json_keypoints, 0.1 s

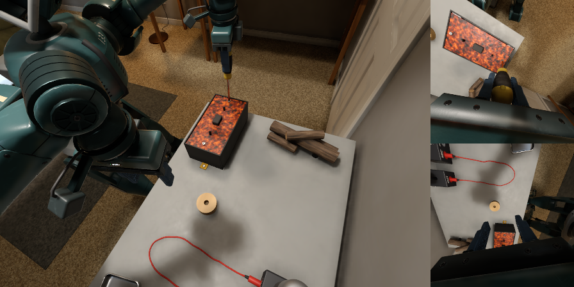R 403 -288 300, -1 6 -100, -100 -10 1, 55. L 456 114 246, 0 0 -100, -6 100 0, 32. Base. Camera 587 -409 628, -22 52 -82, 97 23 -11
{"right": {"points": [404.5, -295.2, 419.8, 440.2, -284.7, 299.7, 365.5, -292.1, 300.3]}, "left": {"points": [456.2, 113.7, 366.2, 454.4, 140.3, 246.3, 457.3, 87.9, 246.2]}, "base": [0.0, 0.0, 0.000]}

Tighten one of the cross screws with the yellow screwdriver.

{"right": {"points": [404.5, -295.0, 420.0, 440.2, -284.5, 299.9, 365.5, -291.9, 300.5]}, "left": {"points": [456.1, 112.0, 365.2, 459.3, 121.1, 245.2, 450.7, 103.0, 245.3]}, "base": [-0.1, 0.1, 0.000]}
